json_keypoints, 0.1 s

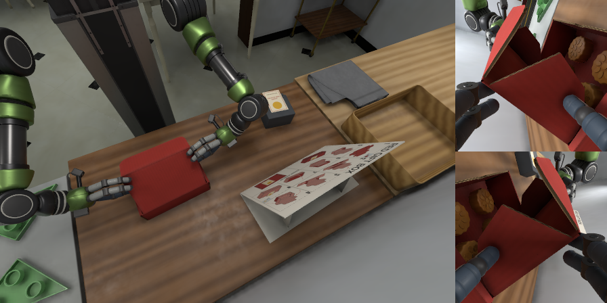R 422 -120 154, 10 97 -23, 20 21 96, 66, tips 0 -42 146, 12 41 147, -12 41 147. L 417 98 153, 14 -96 -23, -21 20 -96, 66, tips 0 42 146, 12 -41 146, -12 -41 147. Base. Camera 710 39 736, -40 24 -88, 46 89 3
{"right": {"points": [409.8, -236.0, 181.3, 413.1, -128.8, 112.3, 430.6, -111.0, 194.7], "thumb": [0.0, -42.2, 146.0], "index": [11.5, 41.4, 146.8], "middle": [-11.5, 40.6, 146.6]}, "left": {"points": [400.7, 213.1, 180.7, 408.3, 106.1, 111.7, 426.6, 89.0, 194.2], "thumb": [0.0, 42.3, 145.7], "index": [11.5, -41.4, 146.3], "middle": [-11.5, -40.6, 146.9]}, "base": [0.0, 0.0, 0.000]}

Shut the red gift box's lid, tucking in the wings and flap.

{"right": {"points": [393.2, -238.7, 171.7, 407.5, -133.7, 101.3, 408.9, -113.0, 183.1], "thumb": [0.0, -41.5, 146.2], "index": [11.5, 40.3, 146.7], "middle": [-11.5, 40.1, 146.6]}, "left": {"points": [383.4, 215.1, 171.2, 402.0, 110.8, 100.7, 404.0, 90.1, 182.9], "thumb": [0.0, 41.4, 144.7], "index": [11.5, -39.4, 146.2], "middle": [-11.5, -40.8, 146.5]}, "base": [0.1, 0.0, 0.000]}
